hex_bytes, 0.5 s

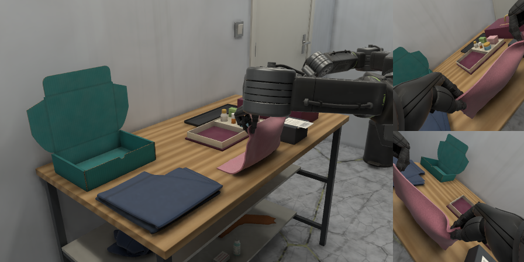R 311 398 1198, -10 98 -14, -88 -2 47, 0, tips 13 33 106, 21 43 106, 7 43 107, -9 36 47, -18 35 43. L 163 399 1024, 13 98 12, 61 2 -79, 0, tips 12 -32 106, 21 -42 105, 5 -44 107, -8 -36 47, -18 -35 43. Base. Camera 1376, -1 36 93, 100 3 0

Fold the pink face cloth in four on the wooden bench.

7F96CE9B387480980CFFF8008008008008008008008008008008008008008008007F09409B078D8277F3FFF800800800800800800800800800800800800800800800800800800
